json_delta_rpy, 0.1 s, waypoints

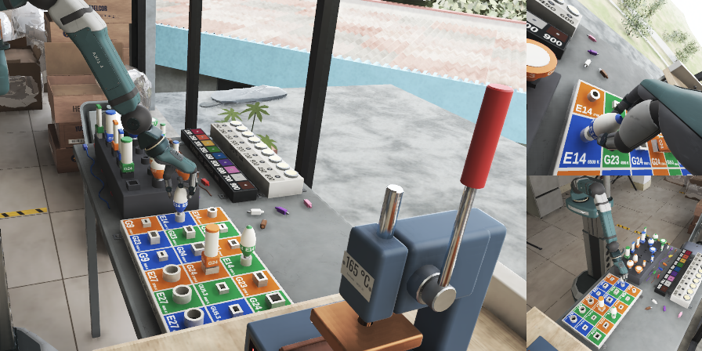R 333 587 115, 1 1 -100, 44 90 1, 20, tips 15 22 125, 15 69 125, 7 45 69. Base. Camera 1547 176 787, -80 43 -42, 43 90 10

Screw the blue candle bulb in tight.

{"arm": {"position": {"x": -0.3, "y": 0.4, "z": 0.1}, "rotation": {"roll": -0.1, "pitch": 0.1, "yaw": 0.0}, "grip": 0.24, "thumb": {"thumb_x": -3.0, "thumb_y": -2.0, "thumb_z": 0.0}, "index": {"index_x": 4.0, "index_y": 3.0, "index_z": 0.0}, "middle": {"middle_x": 0.0, "middle_y": 0.0, "middle_z": -0.8}}}
